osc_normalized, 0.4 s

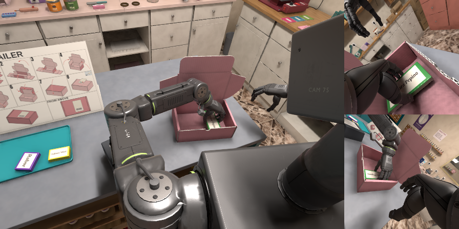R 463 -230 154, 13 12 -98, 72 67 18, 58, tips 13 4 105, 17 74 105, 4 74 105, -11 75 103, -23 76 92. L 491 -65 36, -1 0 -100, -3 100 0, 50, tips 13 -8 104, 17 -70 105, 3 -71 105, -11 -70 103, -23 -66 92. Base. Camera -29 213 685, 65 -12 -75, -13 -99 5

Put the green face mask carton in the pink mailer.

[0.000, 0.000, 0.000, 0.000, 0.000, 0.000, -0.42, 0.000, 0.000, 0.000, 0.000, 0.000, 0.000, 0.000, 0.000, 0.000, 0.000, 0.000, 0.000, 0.000, 0.000, 0.000, -0.001, -0.001, -0.044, 0.000, 0.000, 0.000, 0.13, 0.000, 0.000, 0.000, 0.000, 0.000, 0.000, 0.000, 0.000, 0.000, 0.000, 0.000, 0.000, 0.000, 0.000, 0.000, 0.000, 0.000, 0.000]
